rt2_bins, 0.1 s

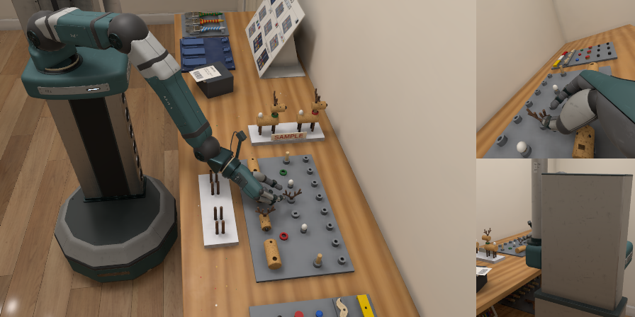R 509 626 876, -3 88 -47, 100 4 0, 10, tips 15 29 125, 15 65 125, 6 44 74. Base. Camera 1190 408 1707, -70 10 -71, 12 99 2

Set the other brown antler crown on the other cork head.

0 128 133 125 128 128 129 230 128 128 128 128 128 128 128 128 128 128 128 128
